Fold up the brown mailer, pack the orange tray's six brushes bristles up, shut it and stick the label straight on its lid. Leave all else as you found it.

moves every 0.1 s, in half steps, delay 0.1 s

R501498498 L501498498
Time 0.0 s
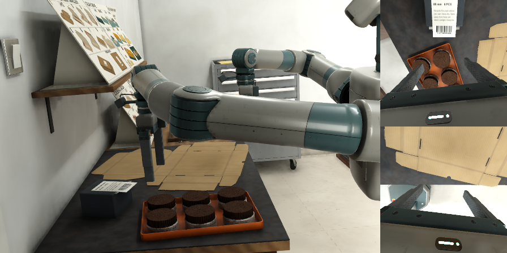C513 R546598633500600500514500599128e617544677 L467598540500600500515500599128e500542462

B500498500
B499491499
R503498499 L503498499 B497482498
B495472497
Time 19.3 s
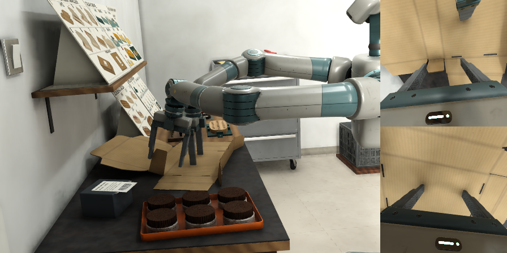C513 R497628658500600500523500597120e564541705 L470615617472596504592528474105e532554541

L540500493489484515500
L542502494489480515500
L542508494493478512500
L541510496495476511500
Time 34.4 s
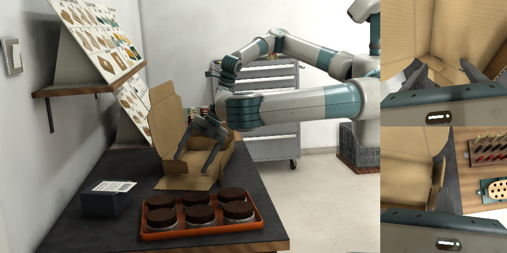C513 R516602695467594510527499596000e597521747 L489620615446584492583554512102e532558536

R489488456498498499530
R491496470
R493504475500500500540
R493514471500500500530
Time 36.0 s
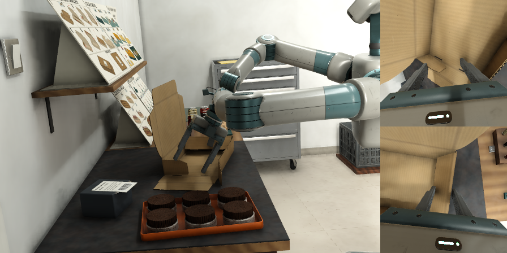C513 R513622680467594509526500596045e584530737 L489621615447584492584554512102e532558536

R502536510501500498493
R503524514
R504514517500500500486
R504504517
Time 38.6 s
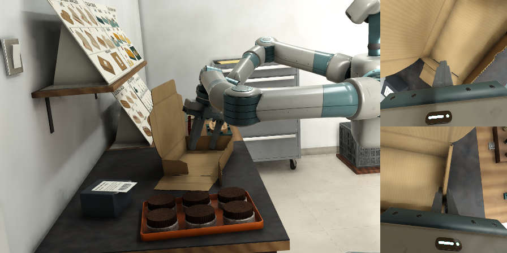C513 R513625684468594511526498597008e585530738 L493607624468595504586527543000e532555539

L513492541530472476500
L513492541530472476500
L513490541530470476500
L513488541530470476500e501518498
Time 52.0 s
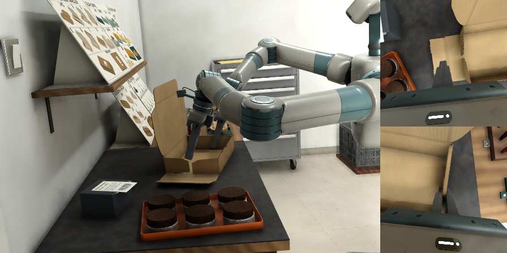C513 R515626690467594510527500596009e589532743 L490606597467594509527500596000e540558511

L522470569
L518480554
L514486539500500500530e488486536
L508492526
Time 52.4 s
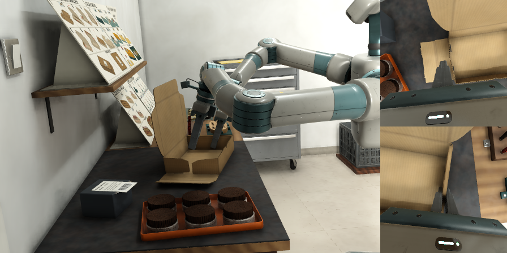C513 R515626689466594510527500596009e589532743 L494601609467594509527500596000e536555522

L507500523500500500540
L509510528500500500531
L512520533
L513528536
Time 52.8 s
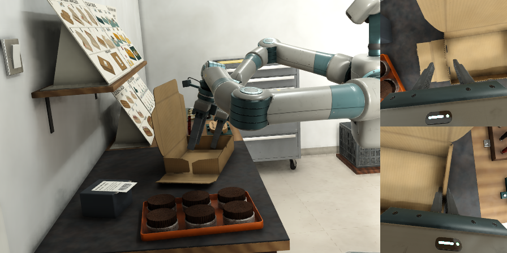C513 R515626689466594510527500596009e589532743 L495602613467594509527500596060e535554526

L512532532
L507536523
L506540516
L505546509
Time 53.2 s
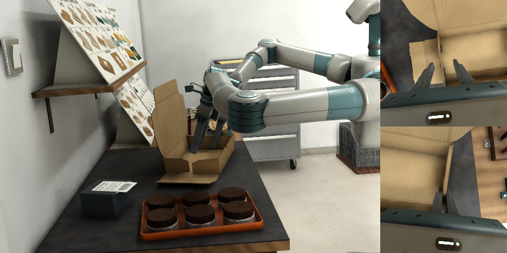C513 R515626689466594509526500596009e589532743 L496609618467594509527500596060e534558529

L503548503
L502550501
L501554498500500500491
L501552498
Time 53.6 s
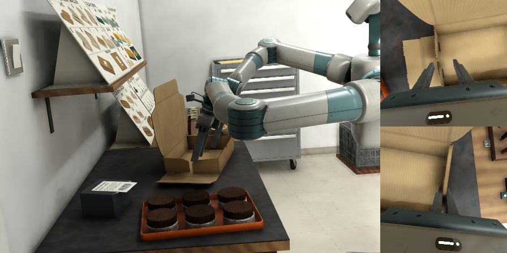C513 R515626689466594509526500596009e589532743 L496618619467594509527500596053e534563530

L502550496500500500492
L501540494e503520493
L500530491502500501493
L497518488
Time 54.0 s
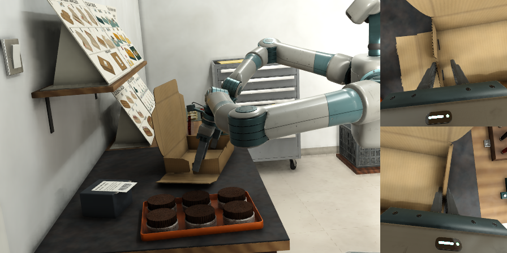C513 R515626689466594509526500596009e589532743 L496625618467594509527500596038e534567529

R503502499 L496506485500500500487
R505504498 L497498488
R506506496499502497500 L498494490500500500475
R508506497 L500492491497500501500
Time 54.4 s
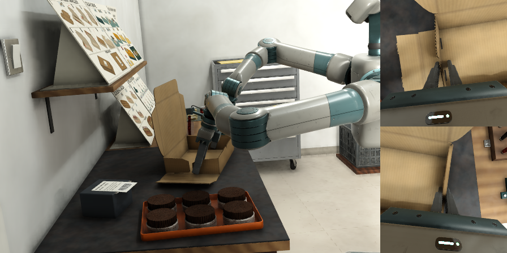C513 R515626689466594509526500596009e589532743 L495626616467594509527500596002e535568526

R507506499 L500490491495500502500
R507506503 L500490491492502503500
R507506505501500498500 L500490491492502503500
hold
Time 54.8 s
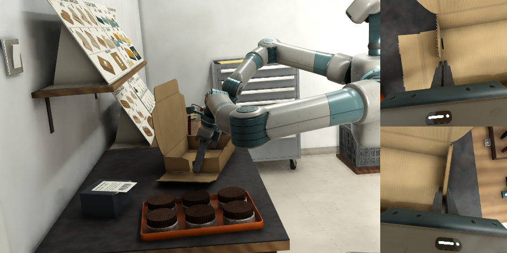C513 R515626689466594509527501596009e589532744 L495625615466594507526503596002e535566527

hold
L501498494496502500500
hold
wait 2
R505506504 L502500496498504499520
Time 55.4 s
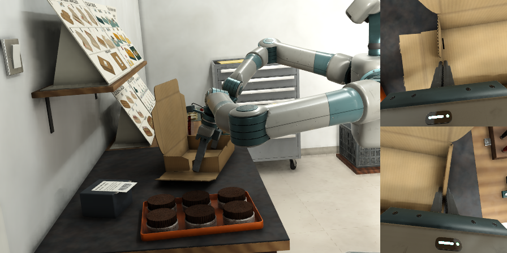C513 R515626689466594509527501596009e589532744 L495624615466594506526503597002e534566527

R504504502 L503500499501504498500
R503504499 L505500504505504498500
R502502496 L504494506507502499500
R502502496 L502458501505500498500
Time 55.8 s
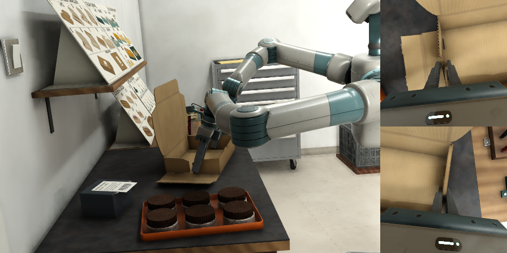C513 R516626689467594510527500596009e589532743 L495625615467594508527501596022e535567526

L497422492
L492406473501500494500
L487420451497500488500e504452476
Re495502496 L480448421494500480500e512462464
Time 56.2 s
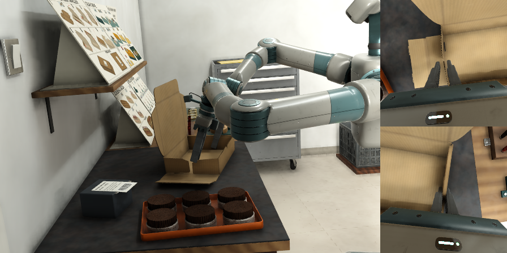C513 R516626689467594510527500596009e589532743 L495613612468594509527500596022e535562525

L472472400492500474500
L468496388491500470500
L468510383491500470478
L468526383490500467500
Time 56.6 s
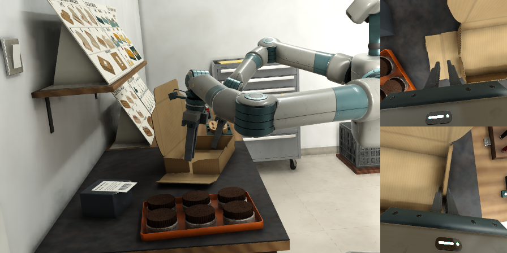C513 R516626689467594510527500596009e589532743 L489609593486599505527499596013e538557516

L470534389491500470500
L481528424494500480500
L491514461
hold
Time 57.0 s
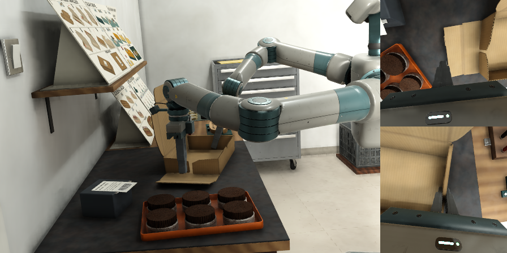C513 R516626689467594510527500596009e589532743 L485614578500600501527499596000e539559513

hold
hold
hold
hold
L502522501
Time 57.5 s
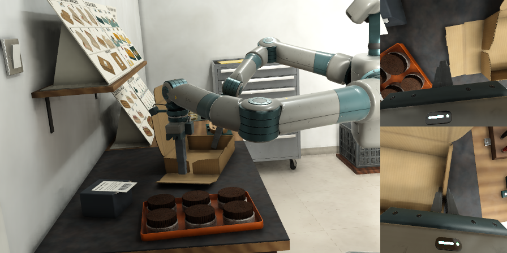C513 R516626689467594510527500596009e589532743 L485614578500600501527500596000e539559513

L501544503
L503564503e498528505
L503564503e498524505
L504556506500500500500e500526504
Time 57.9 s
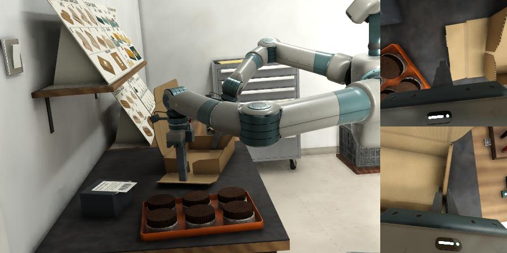C513 R516626689467594510527500596009e589532743 L485623579500600500527500596000e539563513

L503542508e499524506
L506524516503500499500e498518510
L508508521504500500500
L507486523512500503500
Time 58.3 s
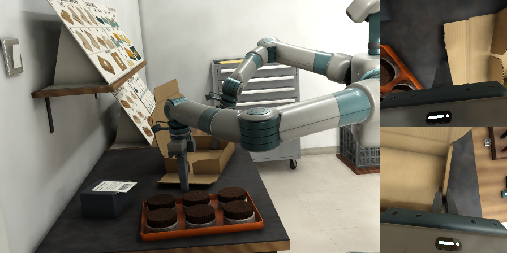C513 R515626689466594510527500596009e589531743 L486629581500600502527498596000e539566514

L506470520518500508500
L508456526523498517500
L511444531523498523500
L514434539514498532500
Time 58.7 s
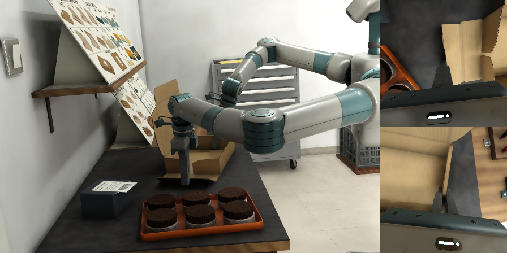C513 R515626689467594510527499596009e589531743 L486624584494599511527491596000e541566510

L516426544505498537500
L520422555495498537500
L522420564490498533500e477456542
L523430571491500520500e472458558
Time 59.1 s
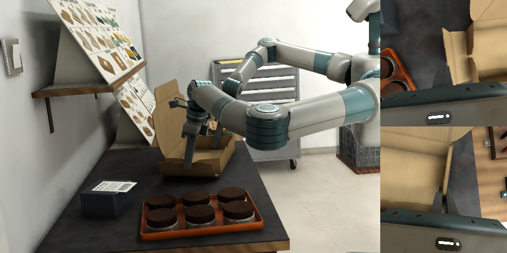C513 R516626689467594510526499596009e589531743 L488612591473596513527495596000e543562506

L523444573e473466562
L523460571e475478563
L522470569e477480562
L520480555500500500500
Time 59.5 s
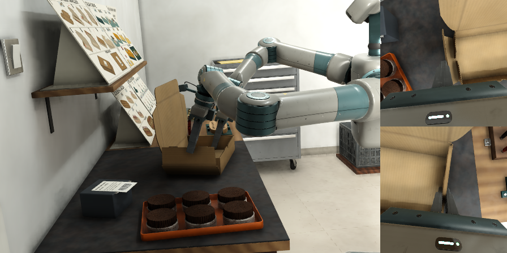C513 R516626689467594510526499596009e589532743 L492603605467594509527500596000e537555518

L515486541500500500530
L510494526
L507500523500500500540
L509510528500500500530
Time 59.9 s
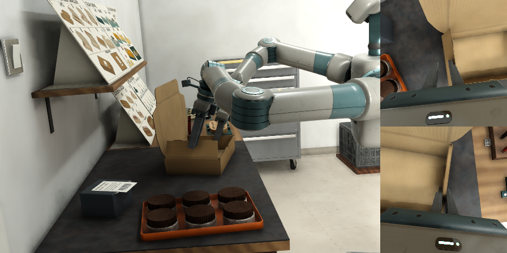C513 R516626689467594510527500596009e589532743 L494601611467594509527500596046e536554523

L511518535
L513528536
L512532533
L510538526
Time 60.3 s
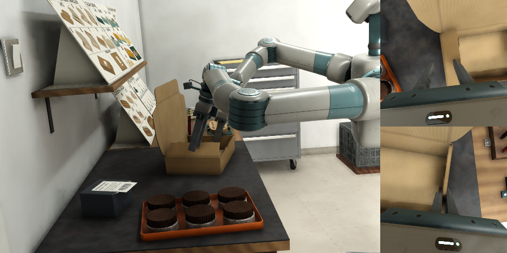C513 R516626689467594510527500596009e589532743 L495604616467594509527500596059e534555527

L507542518
L506548511
L503550503
L502554501
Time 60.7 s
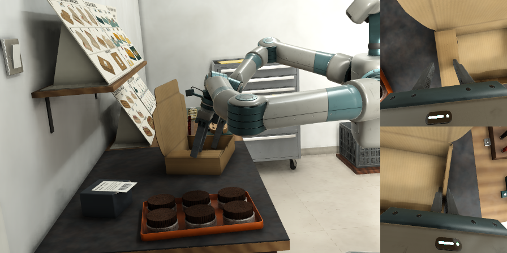C513 R516626689467594510527500596009e589532743 L496613619467594509527500596060e534560530

L501556498500500500492
L501556498
L501552494500500500491
L500546491e503522493
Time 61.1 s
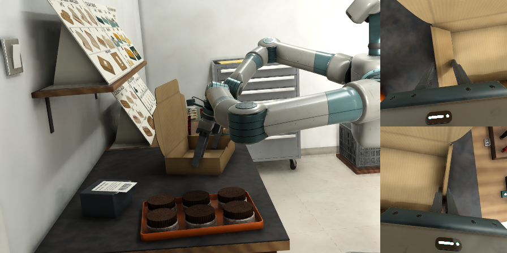C513 R516626689466594509527500596009e589532743 L496621619467594510527500596046e534564529

L499536488500500500492
L497522486
L496510483498500499486
R500504500 L496500483
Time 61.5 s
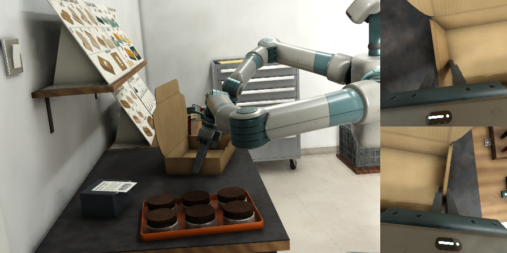C513 R516626689467594509527500596009e589532743 L496626617467594510527499596028e535568527

R502506501 L497496486497500501490
R502506505 L496494485495500502490
R504506506 L497494486490500502490
R503506508 L496490485488500503490
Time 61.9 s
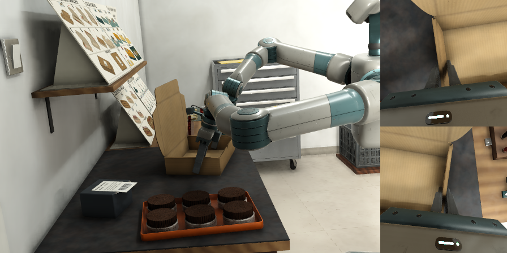C513 R516626688466594509527500596009e589532743 L496626616467594510527499596016e535567526

L497490488488500503492
R503506508 L496492489489500504494
hold
hold
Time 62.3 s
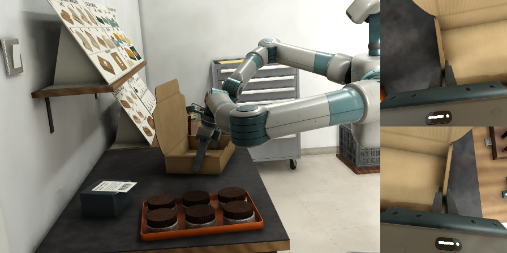C513 R516626689466594508527501596009e589532744 L495625615466594506527503596009e534566528

hold
R502504505503502499521 L499500493
R501504503 L500500496
R501502498
R500486491 L502500501
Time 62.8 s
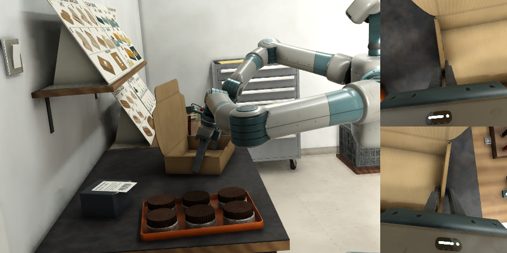C513 R516627689467594509527500596030e589533744 L495625615466594506527503596009e535566527

R500450491
R497414488500498500500e508456491
R491398476494496499500e512452492
R485408460485492500500e509468495
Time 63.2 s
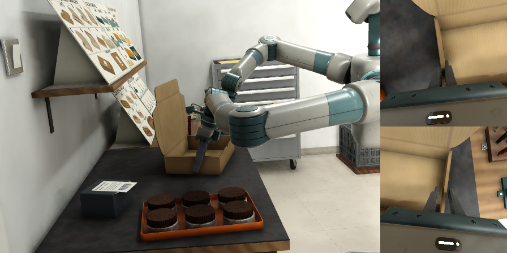C513 R515616687467594508526501596030e590526742 L495625615466594506527503596009e534566527

R474434440474488500500e500498500
R463450420464484502500e493516501 L502500501497500501495
R458460396457480503500 L505500509497502503495
R455462378452478505500 L509496519495504502494
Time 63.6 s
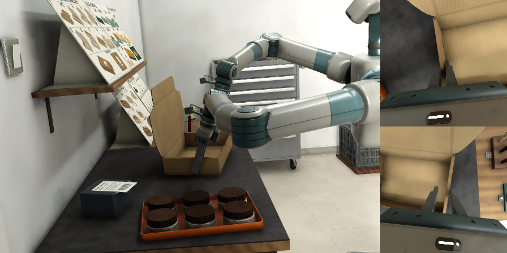C513 R511608681468595496522511597036e591526743 L494625611467594506525503597012e535566525

R452466361447476505500 L514494532494506504494
R503498499500500500461e496504498 L502498501500500500493
R510506511506504501500 L504498506500500500490
L503498508498500499491
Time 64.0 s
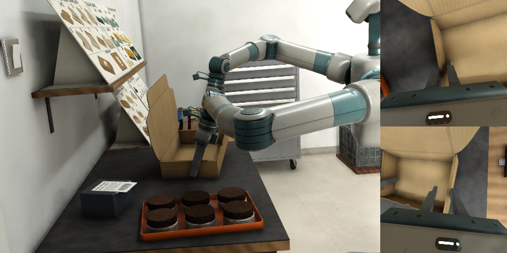C513 R508604678470595490517515597025e589528742 L493626607467594507523501597015e537567521

R499502482488500503500 L504498511493502501493
L503498512493502501493
L505498513495502502493
hold
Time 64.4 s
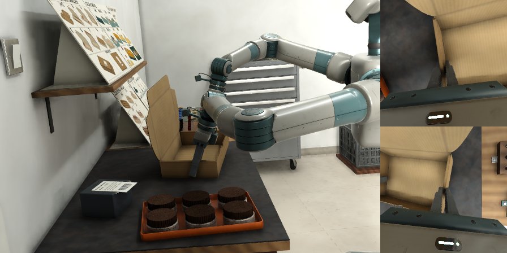C513 R508606680470595492518514597009e590527742 L492626607467594508523500597013e537567520

hold
R500502485 L506498511
R502512490493500501500
R502520495495502502500 L505498509493500501500
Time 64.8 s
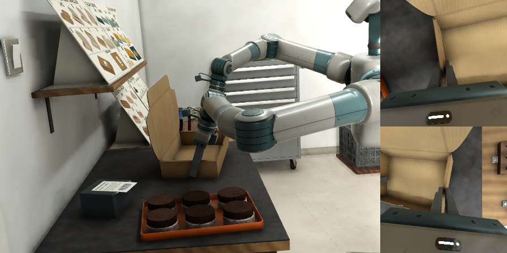C513 R508607680470595491518515597009e590528743 L492626607467594508523499597012e537567519

R503524499497502501500
R501526503498504499500 L504498506496500500500
R502526505 L503498503
R502524505 L503498503496500500495
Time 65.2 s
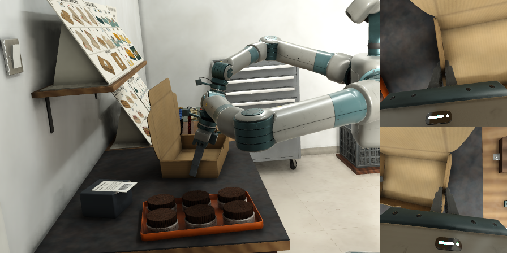C513 R509611681470595492519515597009e590530744 L492626607467594508523499597009e537567520

R501520503499502502526
R502514501
L503498499500500500500
hold
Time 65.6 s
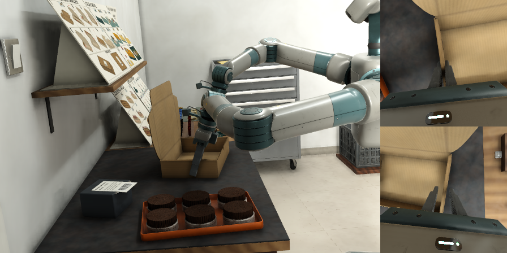C513 R509614681470595492520515597035e590532744 L493626607467594507523501597009e537567521

hold
hold
R502498501
R501480498498500499500
R499454497496500500500
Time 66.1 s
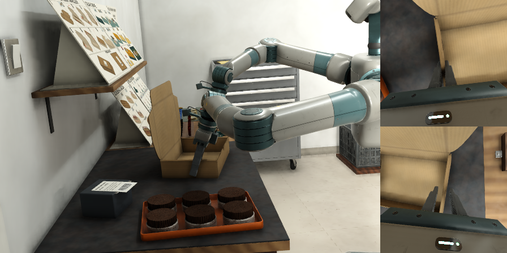C513 R509614681470595491520515597035e590532744 L493626607467594507523501597009e537567520

R495436482488498501500e508482501
R487436464483494504500e502488496
R475448432477488503500e485502485 L502498501
R463464405471482502500
